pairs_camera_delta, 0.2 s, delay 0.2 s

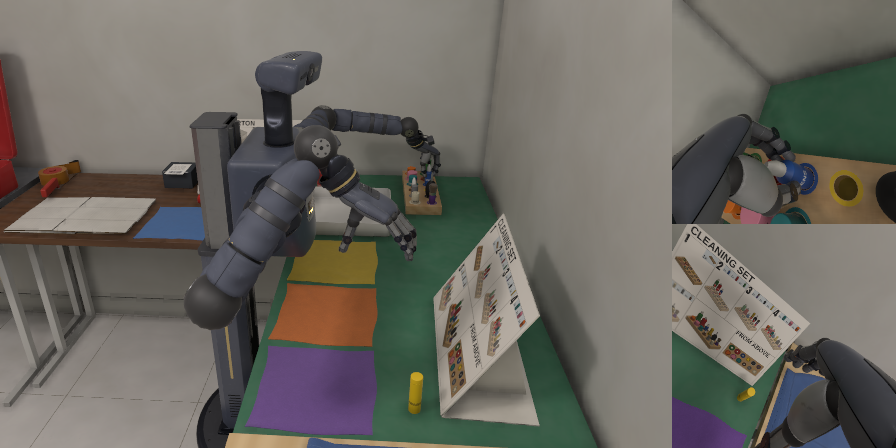R 73 43 997, 0 89 45, 100 3 -7, 96, tips 15 -12 123, 21 106 124, 4 106 125, -13 107 122, -28 104 102. L 356 -194 2079, 1 89 45, -83 25 -49, 21, tips 15 -28 124, 24 -63 125, 6 -64 125, -10 -43 56, -22 -42 51. Base. Camera 842, -1 -89 -45

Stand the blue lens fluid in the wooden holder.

R: position x=+0 y=+0 z=+0 | L: position x=+0 y=+11 z=+5 grip=-15 thumb thumb_x=+1 thumb_y=-12 thumb_z=-3 index index_x=-1 index_y=+6 index_z=-2 middle middle_x=+0 middle_y=+6 middle_z=-2 ring ring_x=+0 ring_y=+0 ring_z=+0 little little_x=+0 little_y=+0 little_z=+0 | base forward=+0 left=+0 turn_left=+0.0
